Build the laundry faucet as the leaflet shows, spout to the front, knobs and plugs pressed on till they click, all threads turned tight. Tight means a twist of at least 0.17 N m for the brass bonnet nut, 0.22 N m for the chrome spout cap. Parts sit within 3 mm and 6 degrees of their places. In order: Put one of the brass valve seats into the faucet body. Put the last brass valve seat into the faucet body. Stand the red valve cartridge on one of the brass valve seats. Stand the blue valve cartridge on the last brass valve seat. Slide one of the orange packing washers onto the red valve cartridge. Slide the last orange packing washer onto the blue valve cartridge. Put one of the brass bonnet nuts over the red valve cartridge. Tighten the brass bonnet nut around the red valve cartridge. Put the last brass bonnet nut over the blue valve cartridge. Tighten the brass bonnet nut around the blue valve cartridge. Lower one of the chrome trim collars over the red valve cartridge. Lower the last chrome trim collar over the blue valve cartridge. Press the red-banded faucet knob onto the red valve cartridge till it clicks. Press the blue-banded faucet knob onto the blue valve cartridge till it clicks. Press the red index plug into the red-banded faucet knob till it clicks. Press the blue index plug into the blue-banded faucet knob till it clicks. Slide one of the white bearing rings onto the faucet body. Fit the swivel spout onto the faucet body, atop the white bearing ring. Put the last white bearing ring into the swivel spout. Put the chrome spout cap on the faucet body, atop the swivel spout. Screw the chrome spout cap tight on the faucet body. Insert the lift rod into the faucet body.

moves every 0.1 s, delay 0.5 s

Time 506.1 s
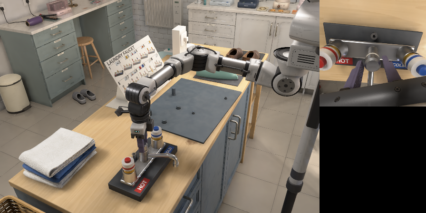C532 R471676467500600500511500599043e530620535

R500500500500448500500
R500500500500448500500e499507500
R500500500500448499500
R500500500500448499500
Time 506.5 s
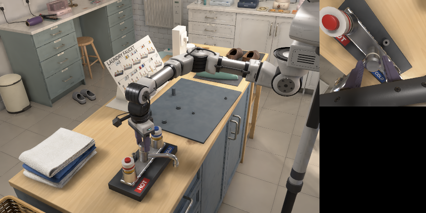C532 R471676467500600500437500578043e530621535

R500500500499448500500
R500500500499448500500
R500500500500448500500
R500500500500448500500
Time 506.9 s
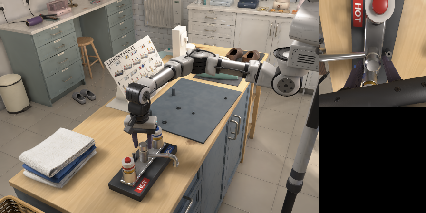C532 R471676467500600500401500511043e530623535

R500500500500448499500
R500500500500448499500
R500500500500448500500
R500500500500450500500
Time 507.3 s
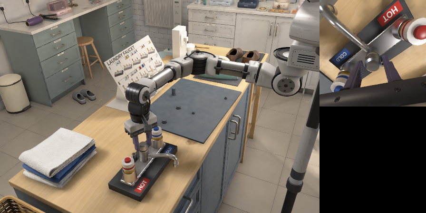C532 R471676467500600500422500437043e530625535

R500500500500466500500
R500500500500486500500
R500500500
hold
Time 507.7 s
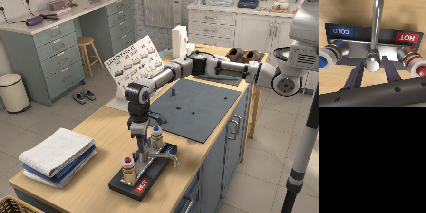C532 R471676467500600500489500401043e530625535

R500500500500500500460
R500500500500500500460
R500500500500500500460
hold
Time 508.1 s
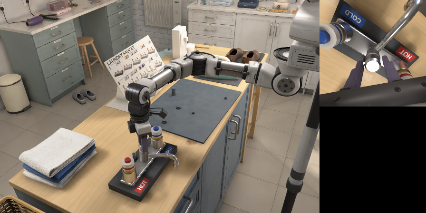C532 R471676467500600500530500405043e530626535

R500500500500500500460
hold
R500500500500502500500
R500500500500518500500
R500500500500538500500
R500500500500549500500
